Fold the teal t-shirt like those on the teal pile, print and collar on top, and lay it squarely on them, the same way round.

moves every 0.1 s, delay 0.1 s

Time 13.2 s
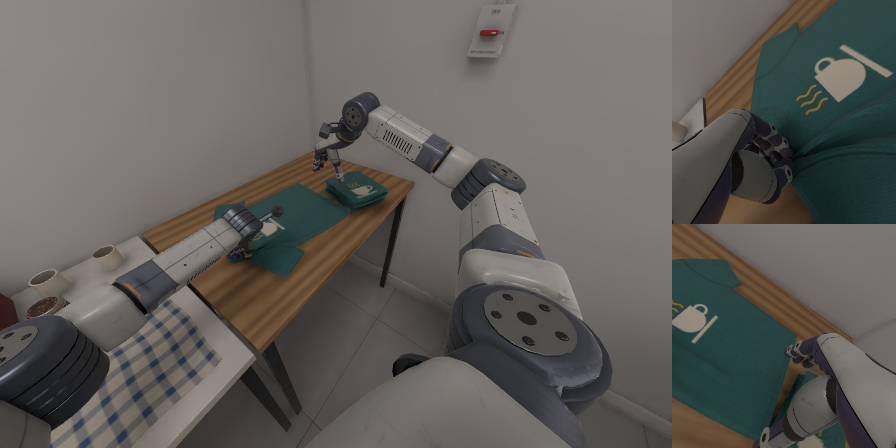C541 R495586412500600500429500571096t515488623i521606624m504606625r487607622l472604602e576563350 L433631367500600500571500430000t516452618i520438624m504437623r488436622l472433610e418575273 E459540

Lt501491497i500511497m500505500r500503500l500504500
Lt502490495i500512496m501505499r500503500
Lt502485493i500515495m501507498r500503500l500503500
Lt503481490i499518493m501508497r500503500l500502500
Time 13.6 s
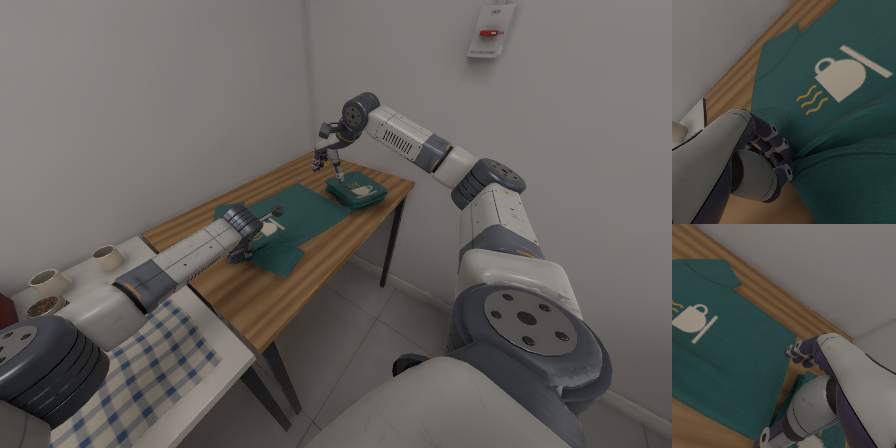C541 R495586412500600500429500571096t515488623i521606624m504606625r487607622l472604602e576562350 L433631367500600500571500430000t517452618i521439624m504439624r488439622l472438610e418574273 E459540

Lt503480489i499518493m500508497
Lt503479488i499519492m500508497l500502500
Li500520492m500509497r500501500
Lt503479488r500501500
Li499521492r500502500l500501500
Lt503478487m500509496
Ll500501500
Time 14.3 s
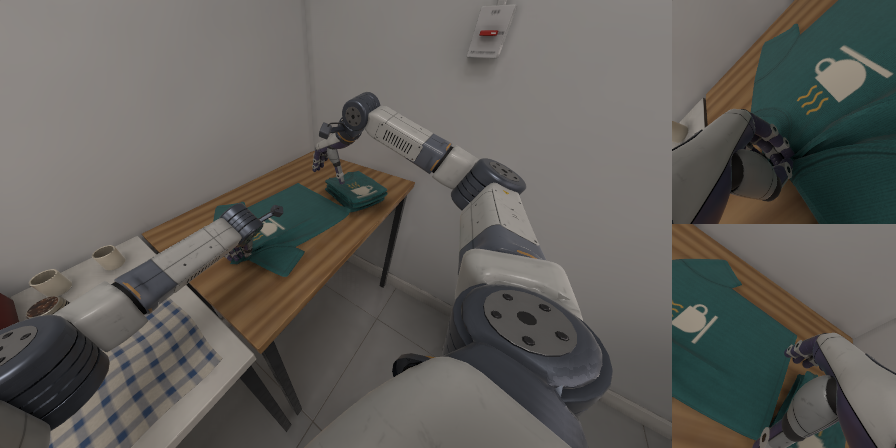C541 R495586412500600500429500571096t515488623i521606624m504606625r487607622l472604602e576562350 L433631367500600500571500430000t517451619i521438625m504440624r488443622l472441610e418574273 E459540

Li500522491m501509496l500501500
Lt504477487r500501500
hold
Lm500510496
Li500523491l501501500
hold
Lt504477486r500501500
L499501500t504476486m501510496l500501500
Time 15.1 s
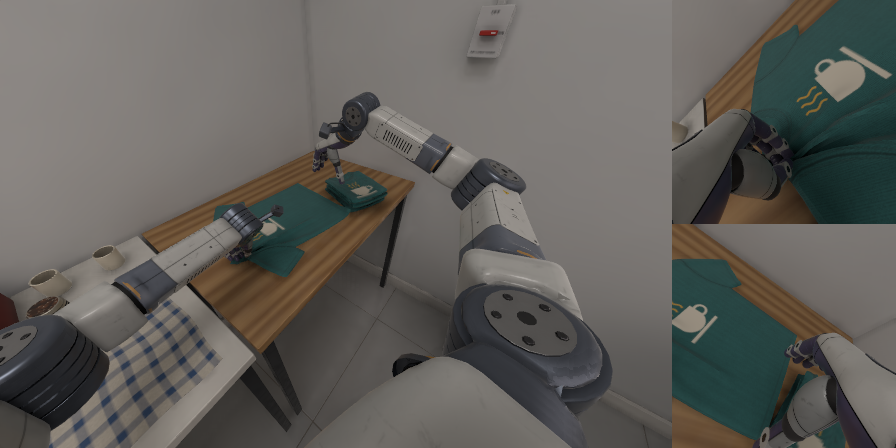C541 R495586412500600500429500571096t515488623i521606624m504606625r487607622l472604602e576562350 L433631367500600500571500430000t516451619i520438625m504441625r488445622l473443610e418574273 E459540

L500498500
L499495500
L499492499i500524490m500511495
L498490497r500501500l500501500
L496489495t502475485
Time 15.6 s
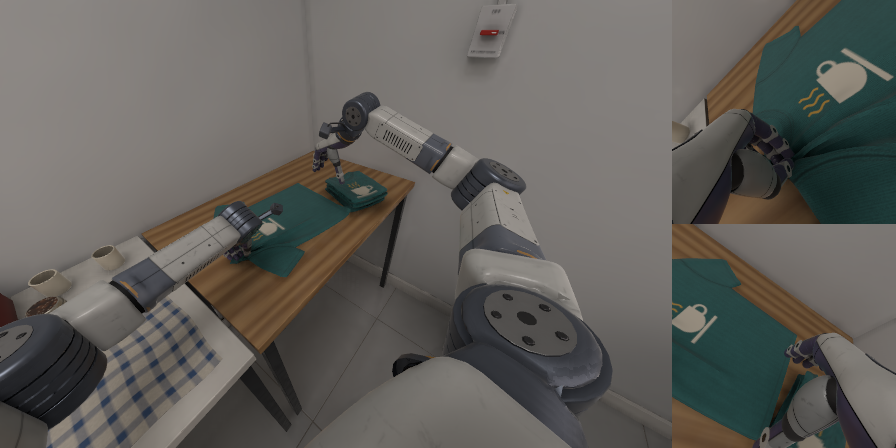C541 R495586412500600500429500571096t515488623i521606624m504606625r487607622l472604602e576562350 L433629367500600500571500430000t518451620i523438626m504442625r488446622l473444610e418574272 E459540

L494489492t502481488i491517492r500502500l500502500e487491494
L491490489i491515493m501507497
L489491486i493517492
L487493483i497520491
